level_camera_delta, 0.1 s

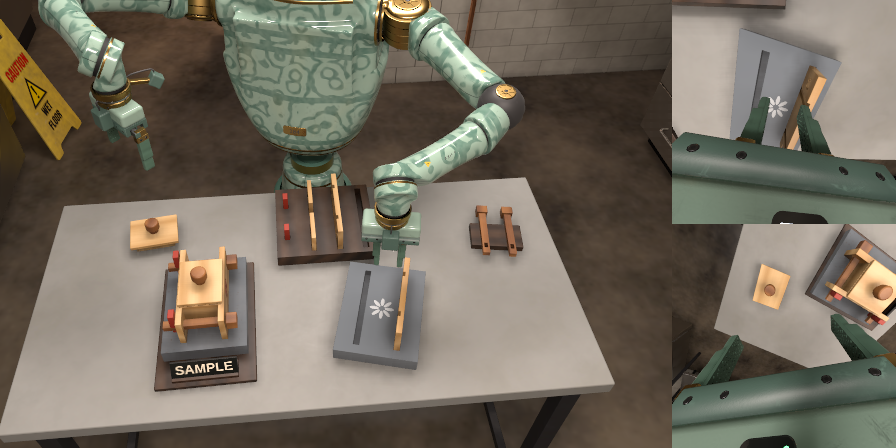R -407 799 934, 0 100 0, 73 0 -69, 110. L 107 974 796, 0 100 -1, 99 0 -11, 36. Base. Camera 1968, 0 74 68, 100 0 0

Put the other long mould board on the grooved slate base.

R500500500 L473500554501494500500 B500500500
